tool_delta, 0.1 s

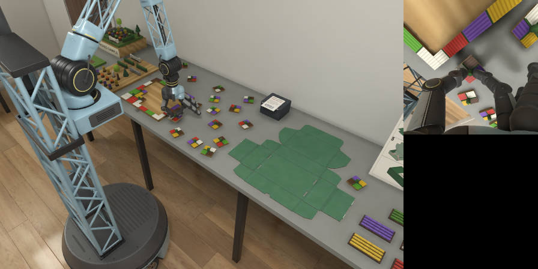R -163 955 1246, 0 100 0, 99 0 13, 9, tips 0 -19 176, 30 121 160, 0 14 178, -30 122 159. Base. Camera 999, -2 66 75, 100 2 0

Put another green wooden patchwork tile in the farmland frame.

R516493476500500510491t500506498i500492506m500489495r500491507 B500500500
